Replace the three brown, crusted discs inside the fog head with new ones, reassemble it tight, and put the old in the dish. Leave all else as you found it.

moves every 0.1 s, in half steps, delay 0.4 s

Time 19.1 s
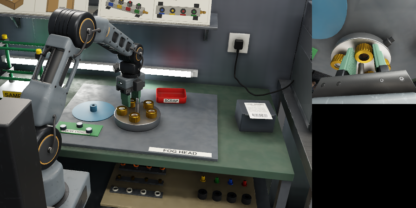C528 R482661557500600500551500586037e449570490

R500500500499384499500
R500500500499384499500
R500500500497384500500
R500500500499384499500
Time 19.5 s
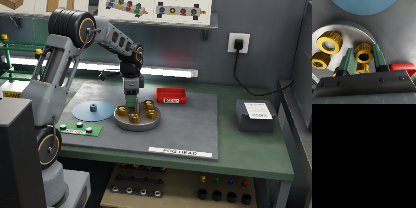C528 R482661557500600500467500594037e449570490

R500500500499384499500
R500500500499384499500
R500500500499386499500
R500500500499384499500
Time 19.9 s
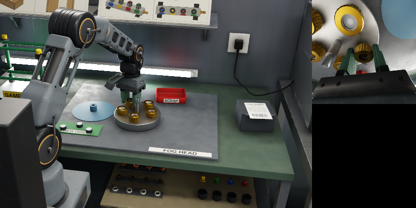C528 R482660557500600500406500535037e449570490

R500500500500384497500
R500500500501384499500
R500500500500384500500
R500500500500384500500
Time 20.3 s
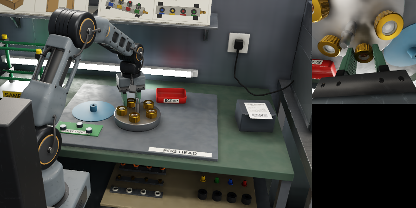C528 R482660557499600500413499450037e449570490

R500500500501384499500
R500500500500384500500
R500500500500384500500
R500500500500392500510
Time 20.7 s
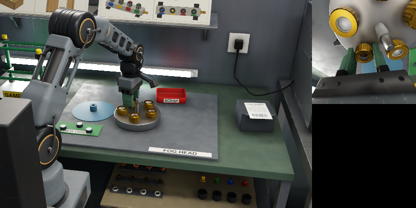C528 R482660557500600500483500402037e449570490

R500500500500428500506
hold
R500500500500538500500
R500500500500590500500
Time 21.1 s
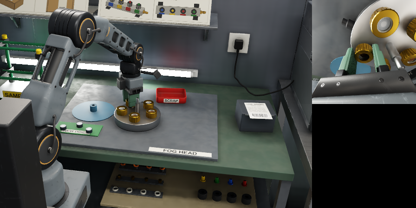C528 R482660557500600500563500423037e449570490

R500500500500612500500
R500500500500616500500
R500498500500616500500
R500498500500616500500
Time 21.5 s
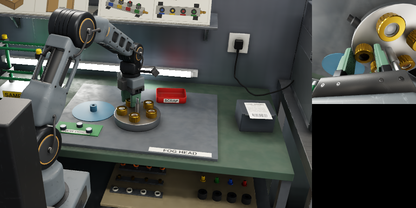C528 R482660557500600500546500411043e449570490

R501500501501616499500
R501500501501618499500
R500500500500616500500
R499500499500616500500
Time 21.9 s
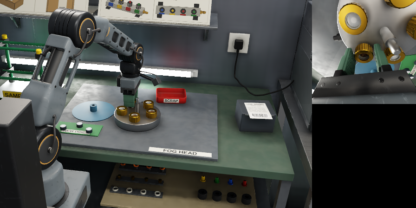C528 R482660557500600500462500408043e449570490

R500500500501616501500
R500500500501616501500
R501500499500616500500
R500500500500616500500
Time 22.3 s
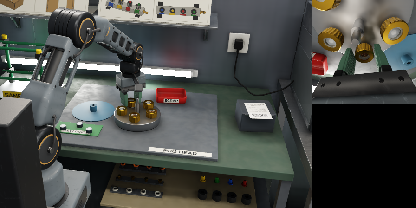C528 R483660557501600500404500471043e449570490

R500500500500616500500
R500500500500616500500
R500500500500614500500
R500500500503616500500
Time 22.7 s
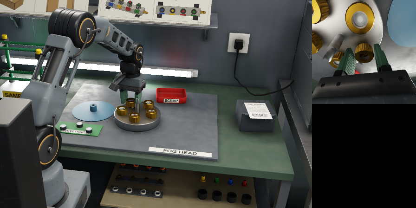C528 R483660557500600500417500555043e449570490

R500500500503616500500
R500500500500614500500
R500500500500614500500
R500500500500616500500
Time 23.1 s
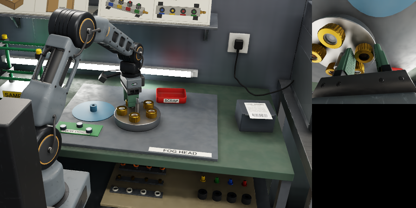C528 R483660557500600500490500599043e449570490

R500498500501616501500
R500500500500616500500
R500500500500616500500
R500500500501608499483
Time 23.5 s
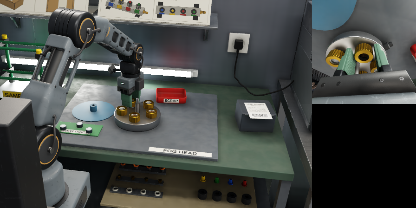C528 R483660557500600500570500572043e449570490

R500500500501572499500
R500500500500534500500
hold
R500500500500502500500
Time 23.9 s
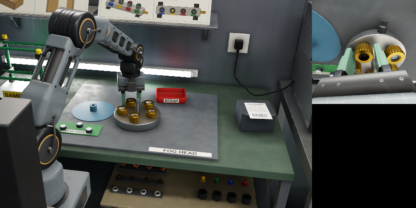C528 R483660557500600500600500495043e449570490

hold
hold
hold
hold
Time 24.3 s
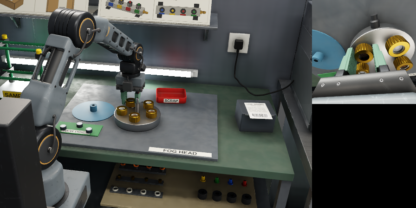C528 R482660557500600500598500479037e449570490

hold
R500500500500452500500
R500500500500402500500
R500500500500386500500
R500500500500384500500
R500500500500384500500
R500500500499384499500
R500500500499384499500
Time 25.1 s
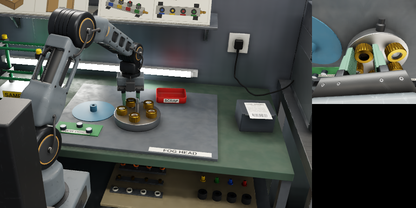C528 R482660557500600500597500526037e449570490

R500500500499386499500
R500500500497384500500
R500500500497384500500
R500500500497384500500
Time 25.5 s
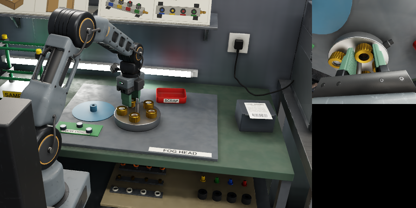C528 R483660557500600500542500591037e449570490

R500500500499384499500
R500500500499382499500
R500500500499384499500
R500500500499384499500
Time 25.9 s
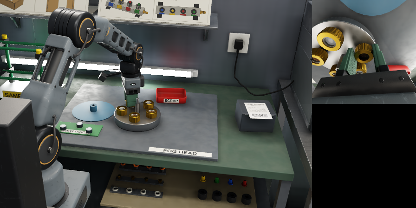C528 R483660557500600500457500590037e449570490

R500500500499386499500
R501500499499384499500
R501500499499384499500
R500500500500384497500
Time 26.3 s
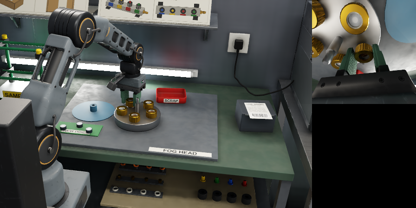C528 R482660557500600501403499524037e449570490

R500500500500384497500
R500500500500382497500
R500500500500384497500
R500500500500384500500
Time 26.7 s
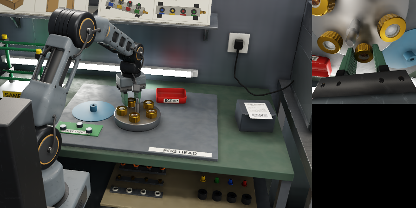C528 R482660557499600500419499441037e449570490

R500500500500384500500
R500500500500386500500
R500500500500390500510
R500500500500426500506
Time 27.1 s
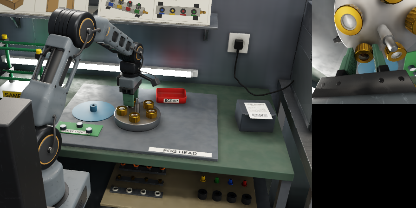C528 R482660557500600499494500400037e449570490

R500500500500476500500
R500500500500538500500
R500500500500588500500
R500500500500612500500
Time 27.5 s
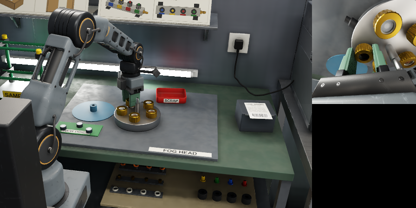C528 R482660557500600500569500427037e449570490

R500500500500614500500
R500500500501616499500
R501500501501616499500
R500498500501616501500
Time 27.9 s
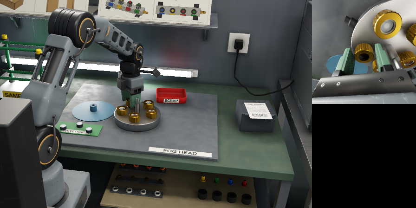C528 R482660557500600500537500407047e449570490

R500500500501614501500
R500500500500616500500
R500500500500614500500
R500500500500614500500
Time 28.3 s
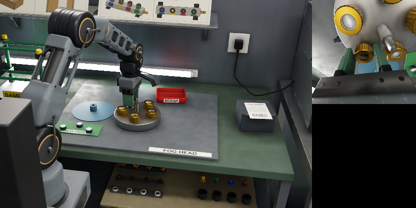C528 R483660557501600500452500412043e449570490

R500500500500608500483
R500500500500572500500
R500500500500526500500
R500498500500462500500
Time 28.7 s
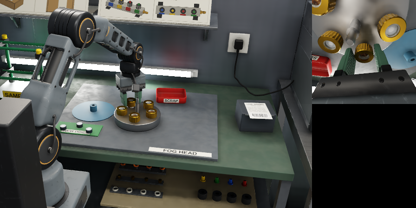C528 R483660557500600500402500480043e449570490

R500498500500408500500
R500498500500386500500
R500498500500382500500
R500496500500382500500
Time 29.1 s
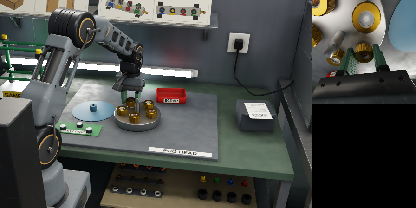C528 R482660557500600500402501518037e449570490

R500496500499382501500
R500496500497382500500
R500496500499384499500
R500494500500384500500
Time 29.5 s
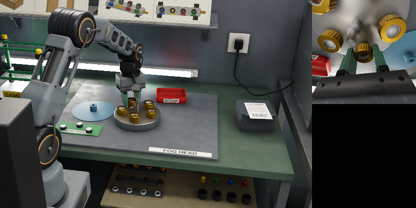C528 R482660557500600500421500439037e448570490

R500494500500384500500
R501494499499382499500
R500500500499390499500
R500500500499432501500
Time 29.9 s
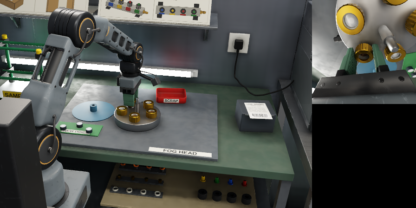C528 R482660557500600500498500400037e448570490

hold
R500500500500496500500
R500500500
hold
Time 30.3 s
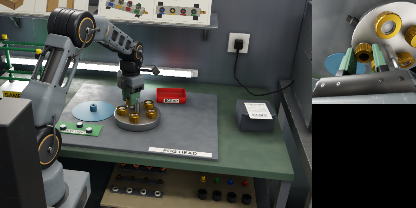C528 R482659557501600500572500430037e448570490

R500496500
R500484500
R500472500
R500472500500502500500
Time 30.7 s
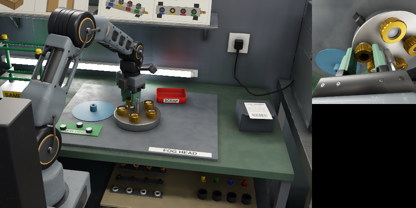C528 R483659557500600500575500434037e448570490

R496480504500504500500
R484490524500514500500
R473498543500526500500
R463516563500536500500
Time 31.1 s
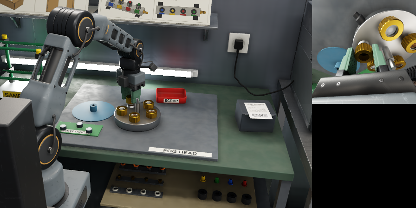C528 R483655557500600500575500433037e448568488

R456532571500542500500
R465552557500534500500
R479562532503520500500
R494552513503510500500
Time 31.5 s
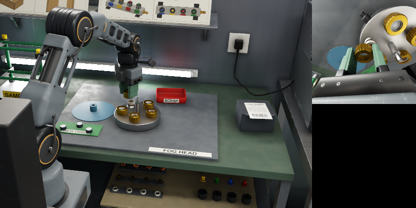C528 R478654563500600500564499423037e446572493

R499534504
R500518500
R500510497
hold
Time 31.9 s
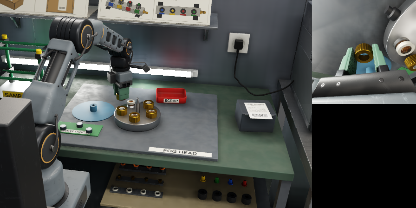C528 R472665574500600500546500411037e446579502

R500500500
hold
hold
R500500500500500500510
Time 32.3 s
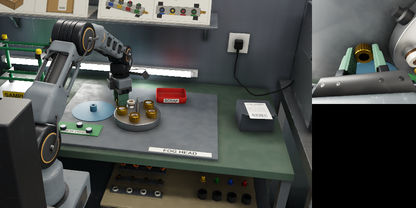C528 R472669574501600500546500411037e446580502

hold
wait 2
R500492500
R500478500
R501458499
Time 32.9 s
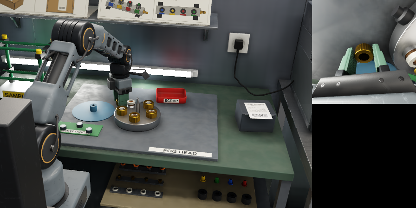C528 R472669574500600500546500411047e446580502

R503438497500502500500
R510440482500514500489
R523462462500530500500
R536484444499546501500
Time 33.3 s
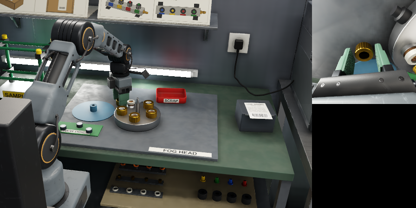C528 R472666574500600500546500411047e446579501

R542496431499556501500
R539500438500550500500
R524500460500532500500
R512500481500516500500
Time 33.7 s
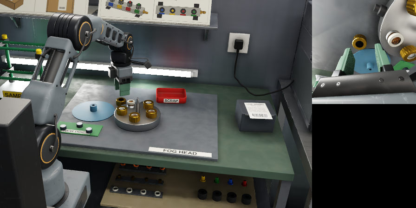C528 R475655568500600500531500405047e446572494

hold
hold
hold
hold
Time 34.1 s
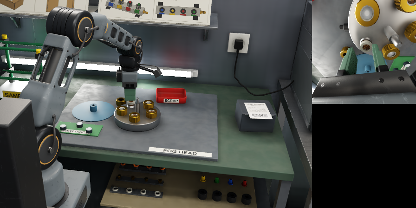C528 R482655557500600500500500400036e448568488

hold
R500508500
R500516500
R500518500
R500518500
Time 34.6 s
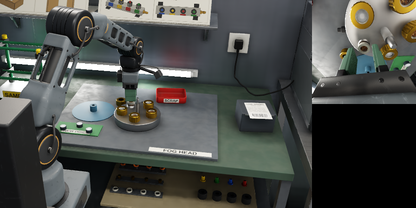C528 R483655557500600500499500400036e448568488

R500514500
R500508500
hold
R500502500
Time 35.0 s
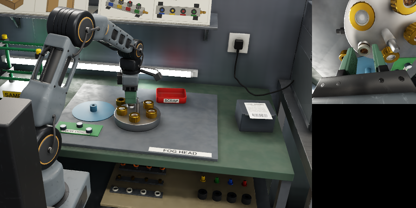C528 R483658557500600500499500400036e448569489

R500500500500500500485
hold
hold
hold
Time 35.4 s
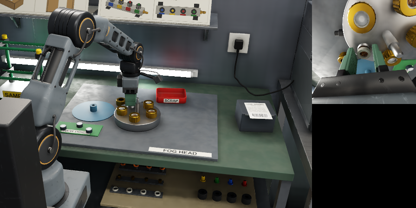C528 R483660557500600500499500400036e449570490

hold
hold
hold
hold
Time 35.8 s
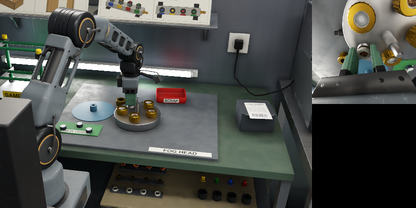C528 R483660557500600500499500400027e449570490

R500486500
R506472500
R525472498
R549480498
R579490489
R598498477
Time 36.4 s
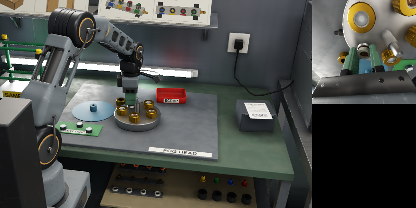C528 R483658557500600500499500400026e448569489

R605500459
R599504449
R579518447499500499500
R555536455
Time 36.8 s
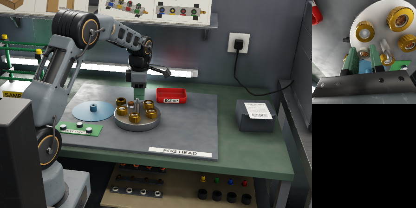C528 R496654555500600500499500400026e455572489

R529554473
R511564488
R501554499
R500534500
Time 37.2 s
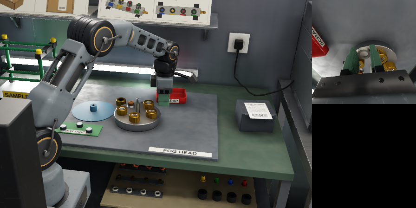C528 R515657545500600500499500400026e464575486

R500518500
R500510500
hold
hold
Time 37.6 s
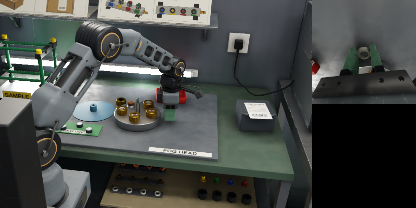C528 R518669542500600499499499400026e466578488

hold
R500500500500500500510
hold
hold
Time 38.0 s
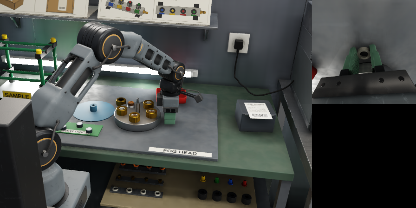C528 R518670542500600500499500400026e467579488

hold
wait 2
R500498500
R500484500
R499466501500500500493
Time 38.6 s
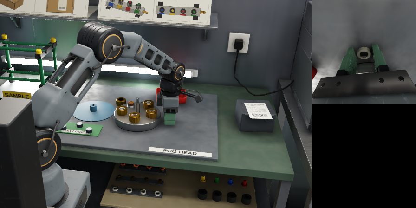C528 R518670542500600500499500400036e467579488

R492444506
R481430518
R457442537
R432468552
R411488555
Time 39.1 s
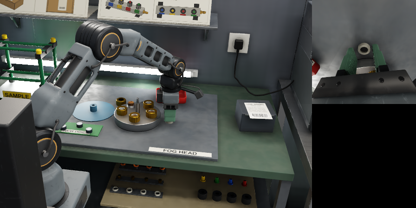C528 R517663543500600500499500400036e465576487

R398496546
R398498530
R408502517
R437506505
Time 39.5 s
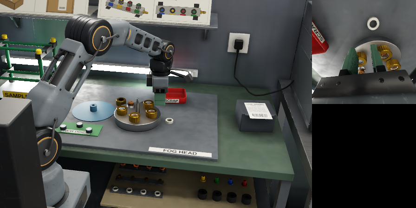C528 R504655552500600499499499400029e457573489

R465508501
R487506499
hold
hold
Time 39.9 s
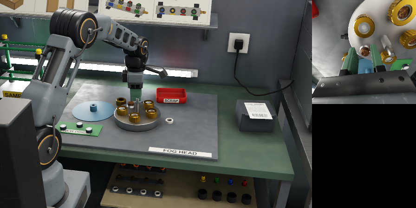C528 R484655557501600500499500400029e449569489

R500508500
R500518500
R500520500
R500518500
R500514500
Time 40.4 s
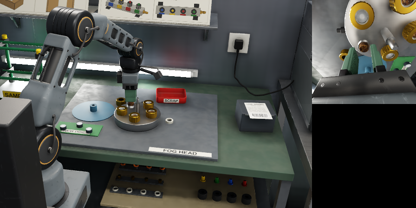C528 R483656557500600500499500400029e448569489

R500510500
hold
hold
R500500500500500500485
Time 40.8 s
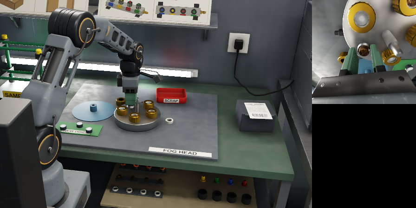C528 R482660557500600499499499400029e449570490

hold
hold
hold
hold
hold
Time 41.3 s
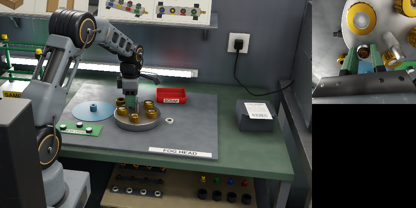C528 R483661557500600500499500400029e449570490

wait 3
R500484500
R504468501
R520462507504500498500
R541470514507500495500
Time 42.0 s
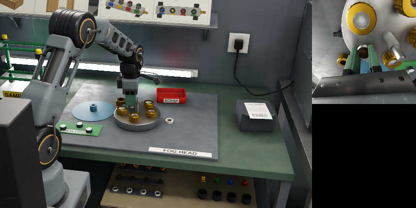C528 R482661557500600500499500400020e449570490

R565484526512500492500
R586494539515500489500
R597498551516500488500
R596500558518500486500
